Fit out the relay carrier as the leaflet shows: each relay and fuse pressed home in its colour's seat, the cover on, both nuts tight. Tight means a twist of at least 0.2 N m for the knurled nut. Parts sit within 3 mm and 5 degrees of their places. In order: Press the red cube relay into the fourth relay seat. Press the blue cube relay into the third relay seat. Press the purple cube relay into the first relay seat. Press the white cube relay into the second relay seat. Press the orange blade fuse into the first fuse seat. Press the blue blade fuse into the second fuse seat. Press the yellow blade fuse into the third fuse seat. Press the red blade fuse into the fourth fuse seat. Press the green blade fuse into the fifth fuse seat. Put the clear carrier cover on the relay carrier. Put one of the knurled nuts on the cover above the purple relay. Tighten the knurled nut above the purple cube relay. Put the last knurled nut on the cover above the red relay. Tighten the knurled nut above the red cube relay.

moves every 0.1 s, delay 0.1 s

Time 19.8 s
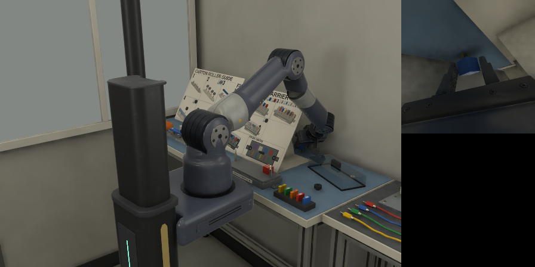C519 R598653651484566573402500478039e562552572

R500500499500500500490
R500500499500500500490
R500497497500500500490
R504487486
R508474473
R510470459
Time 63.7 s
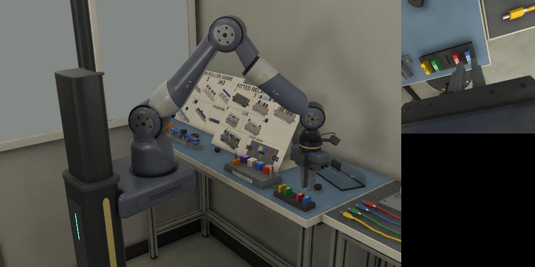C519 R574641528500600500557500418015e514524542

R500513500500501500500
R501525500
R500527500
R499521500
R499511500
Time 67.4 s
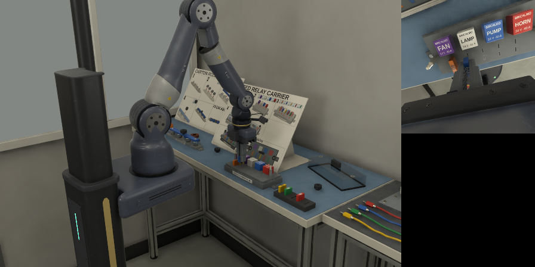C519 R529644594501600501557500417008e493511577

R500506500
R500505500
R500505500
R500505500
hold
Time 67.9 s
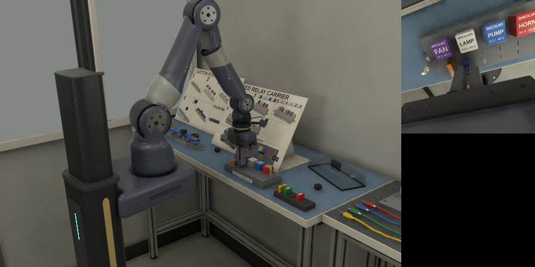C519 R530647594501600500556499417008e496512578

hold
hold
R499507500
R499512500
R499512500
R499510500
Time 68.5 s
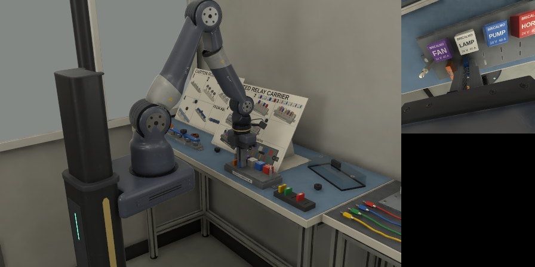C519 R530650594501600500556499417008e498514579

R499508500
hold
hold
R499503500
R499499500
R499498500
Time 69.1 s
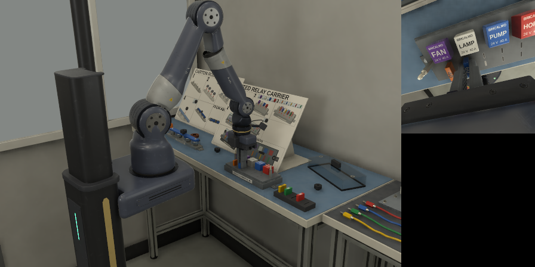C519 R530650594501600500556499417008e498514579

hold
hold
R499498500501500501510
R499498500501500501507
R499498500500500500500
hold
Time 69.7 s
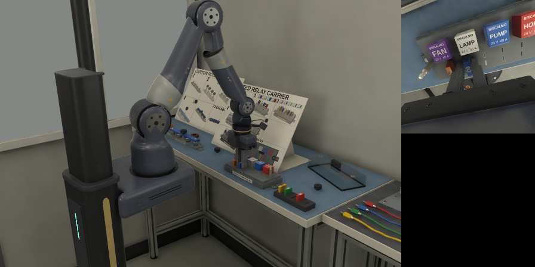C519 R529649594500600500557500418015e497513579

R500491500
R500474500
R507467489
R521473469
R530484456
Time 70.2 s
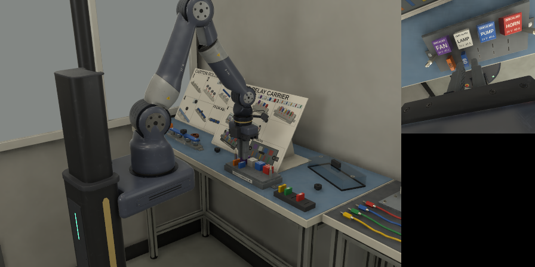C519 R532639591501600500557500418015e491509574

R532492453
R532498454
R532500454
R531502454
R530505455
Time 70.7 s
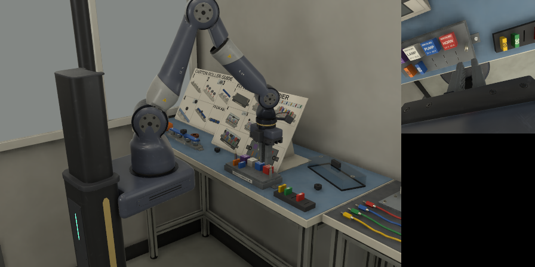C519 R550636563500600501557500417015e498511559

R525509463
R518514474
R510513485499500500500
R504506494
hold
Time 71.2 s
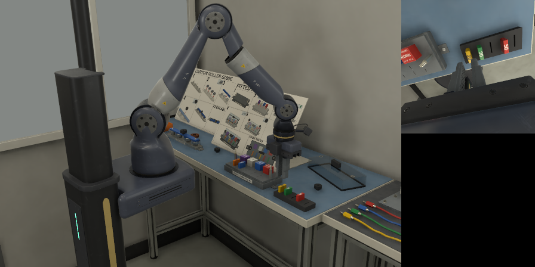C519 R559641550500600500557500418015e506516553

hold
R500513500500500500500
R500525500
R500527500
R500521500
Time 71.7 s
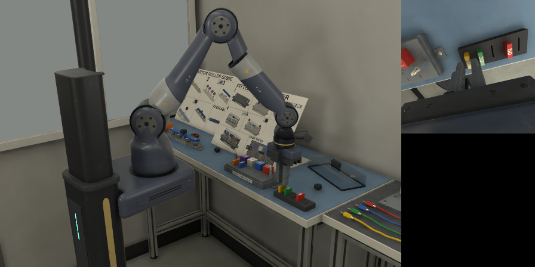C519 R559649550500600500557500418015e511521553

R500512500
hold
hold
hold
R499499500500500500485
hold
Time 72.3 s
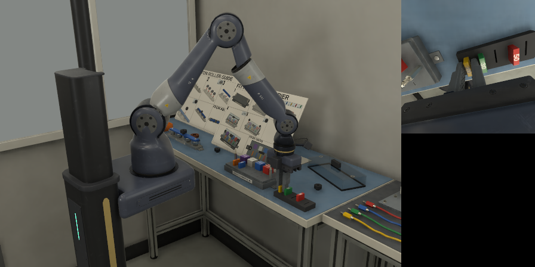C519 R559652550500600500557500418013e513522553

hold
hold
R500490499
R500472499
R494460507
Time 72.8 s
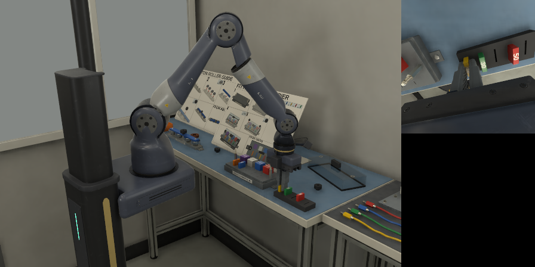C519 R559649550500600500557500418008e510519553

R485457521
R476465534
R471478541
R468490545501500500500
R468499546
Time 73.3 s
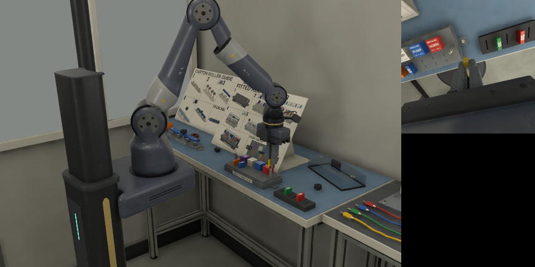C519 R549632565500600500556499417008e492508562

R469507545501500500500
R471516541
R478523531
R488526517
R495522506
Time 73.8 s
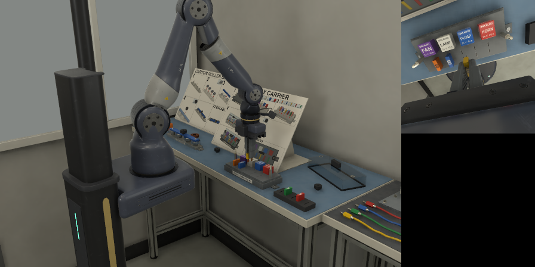C519 R535639587501600500557500417008e493509572

R499510501
hold
hold
hold
hold
R501505500
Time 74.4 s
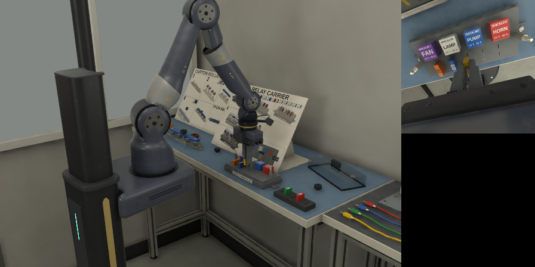C519 R534643587501600501556500417008e495511573

R501509500
R500508500
R500505499
R500505499
R500507500
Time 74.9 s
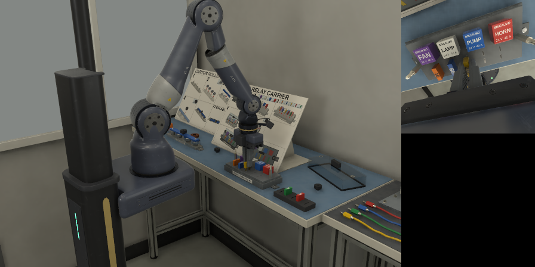C519 R534646587500600501556500417008e498512574

hold
hold
hold
R500507500
R500512500
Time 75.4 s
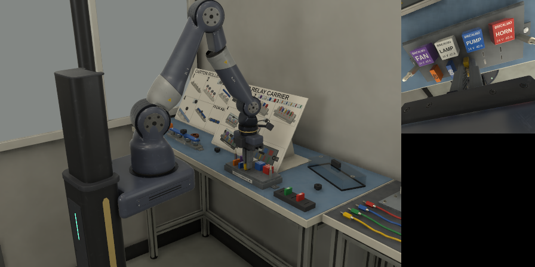C519 R534648587500600500556500417008e499513574

R500513500
R500511500
R500511500
hold
hold
R500505500
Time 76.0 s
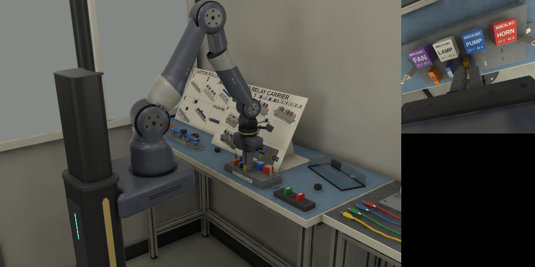C519 R534649587500600501556500417008e500514575

R500499500
R500498500
hold
hold
R500498500500500500510
R500498500500500500507
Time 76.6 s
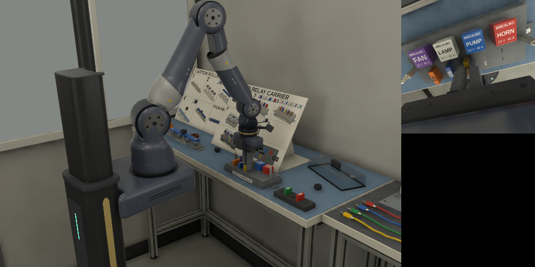C519 R534649587500600501556500417008e500514574

hold
hold
R500490500
R500471500
R509465485
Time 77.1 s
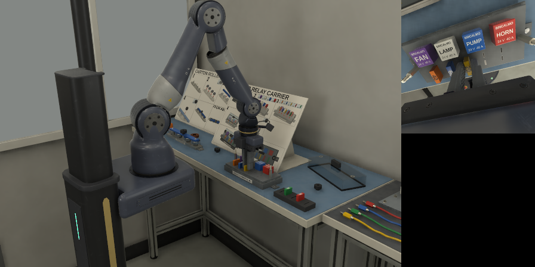C519 R535645587500600500556500417015e495511573

R526475460
R538488445
R540495443
R537499446
R536501447
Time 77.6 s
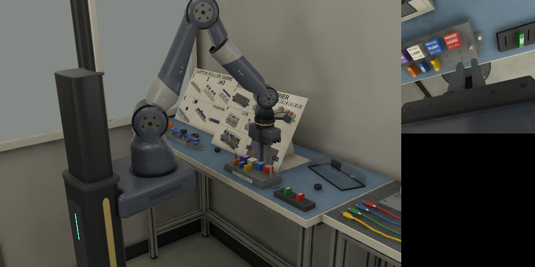C519 R548635567500600501556501417015e496510561

R536502447
R535504449499499500500
R530509456
R522515467
R513514481
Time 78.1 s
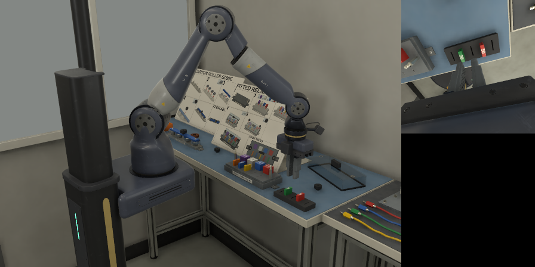C519 R567637539500600501557501418015e508518548

R505507493
R500502499
hold
R500500500
R500506500
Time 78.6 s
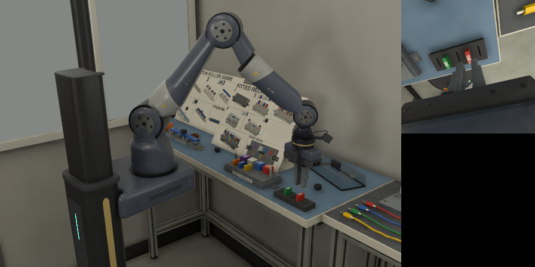C519 R570641534500600500557500418015e512522545

R500519500
R500526500
R500525500
R500516500
R500507500
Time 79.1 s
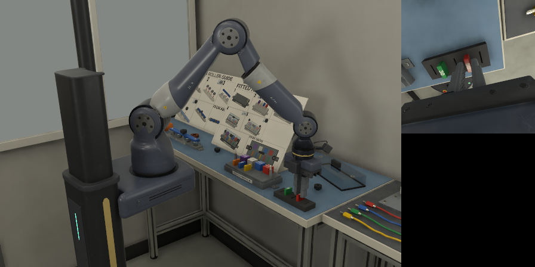C519 R570652534500600500557500418015e518528544

R499501500
hold
hold
R499499500500500500485
hold
hold
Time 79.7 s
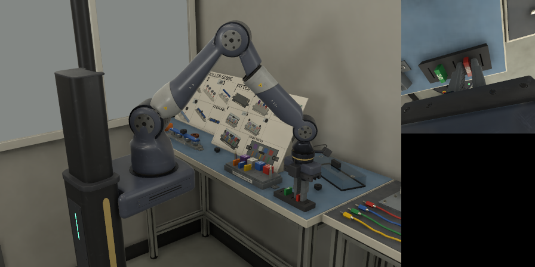C519 R570652534500600500557500418013e518528544

R500500500
R500490500
R500472500
R494460507
R485457520
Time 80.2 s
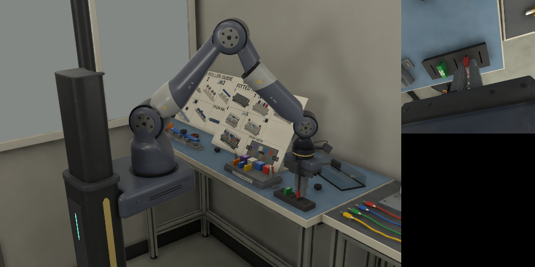C519 R570644534500600500557500418008e512522546

R477465532
R471477540
R468489544
R468496546501500500500
R467500546
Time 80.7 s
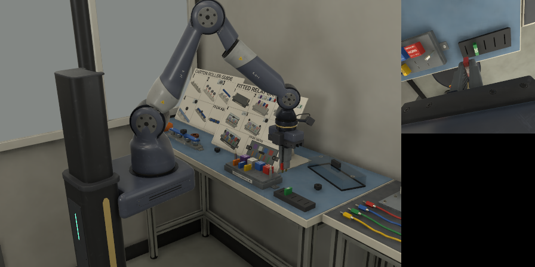C519 R557631554500600500557500418008e497510557

R467502546
R469508543500501500500
R471516540
R478523531501500500500
R489526516
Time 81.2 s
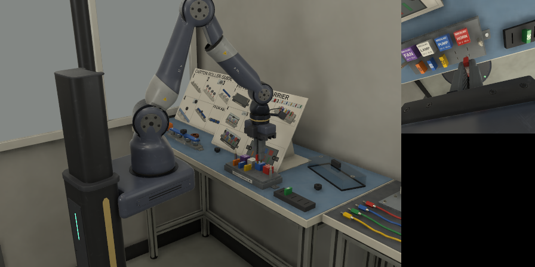C519 R540636578501600500556499417008e493509567

R496521505
R499510501
hold
hold
R500499499
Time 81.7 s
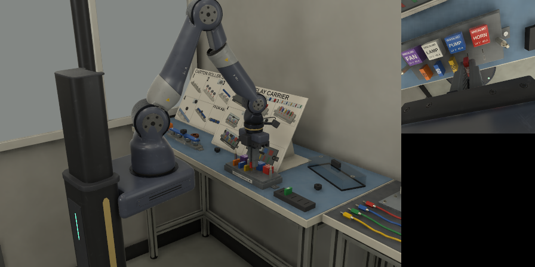C519 R539643581501600501557500418008e497511569

hold
hold
R501500499
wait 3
R500503499
R500507499
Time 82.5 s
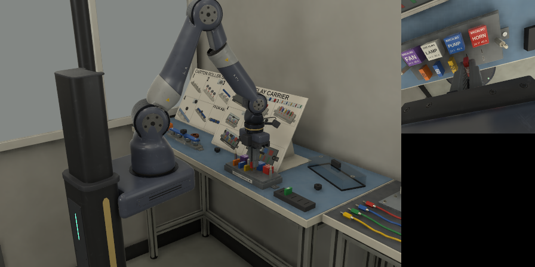C519 R539643580501600501557500418008e498512569

R500508500
R499506500
R499505500
R500506499
hold
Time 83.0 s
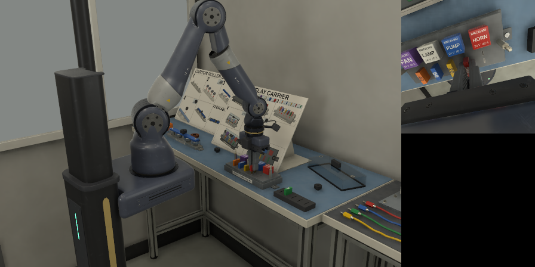C519 R539646580501600500557500418008e500513570

hold
hold
R500507500
R500512499
R500512499
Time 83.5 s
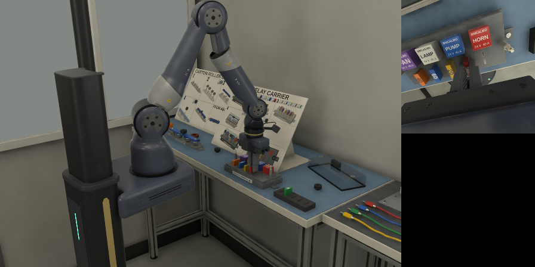C519 R539648580501600501557500418008e501514570

R500510499
R500510499
hold
hold
R500504499
R500499499
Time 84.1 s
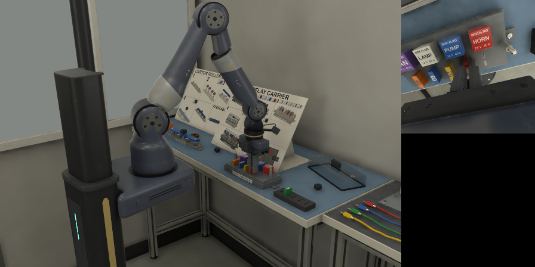C519 R539649580500600501557500418008e502515570

R500498499
hold
hold
R500498499500501500510
R500498499500501500507
hold
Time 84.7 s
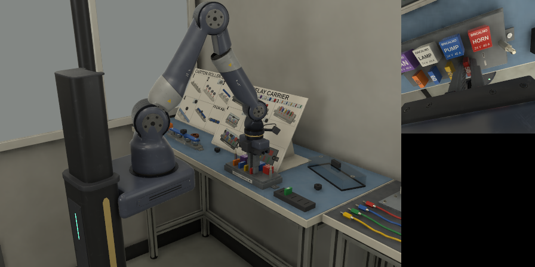C519 R539649580500600501556500417017e502515570

R500499500
R500490500
R500473500
R507467488
R522475467
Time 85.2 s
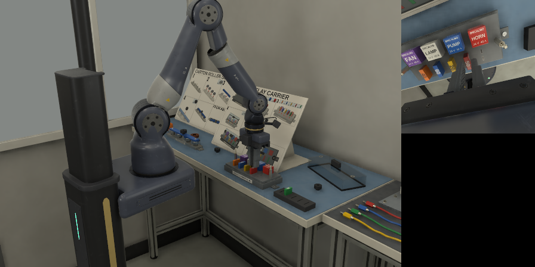C519 R540639578501600501556500417015e495510567

R532486453
R534494450
R533500452
R532504454
R526509461499499500500
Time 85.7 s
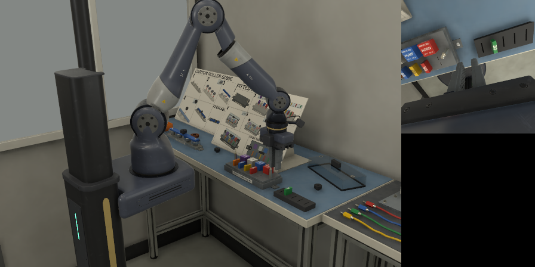C519 R556636555500600501556501417015e500512557

R518514472
R510513484499500500500
R504507494
hold
hold
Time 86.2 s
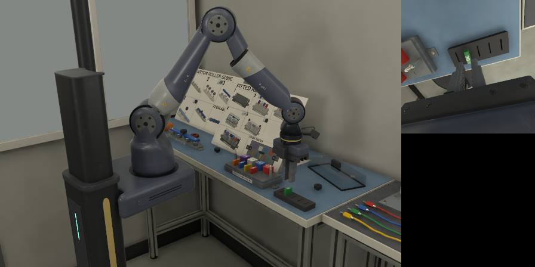C519 R563641544500600500556500417015e508518550

hold
hold
hold
R499499501
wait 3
R500513500
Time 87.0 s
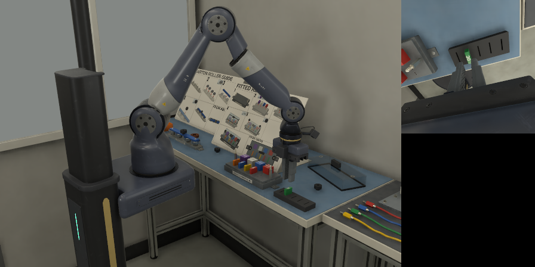C519 R563641544500600500556500417015e508518551

R500526500
R500527500
R500521500
R500512500
R499504500
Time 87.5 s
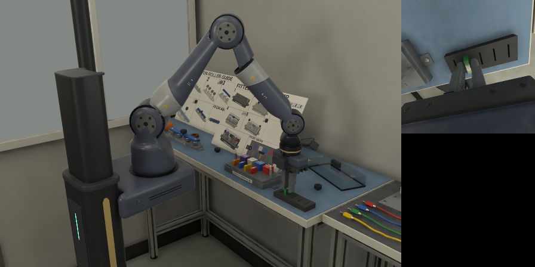C519 R563652544500600500556500417015e515524550

hold
hold
R500499500500500500485
hold
hold
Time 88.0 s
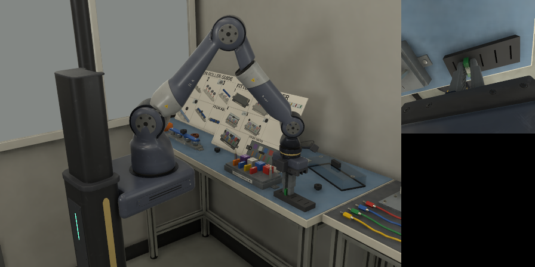C519 R563653544500600500556500417008e515524550

R499500500
R499496500
R499478500
R498459502
R490452513
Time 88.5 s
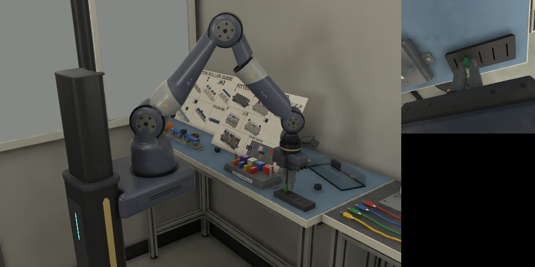C519 R563643545500600500556500417008e509519551

R480456527
R471472541
R466492548
R467508547
R470518543501500500500
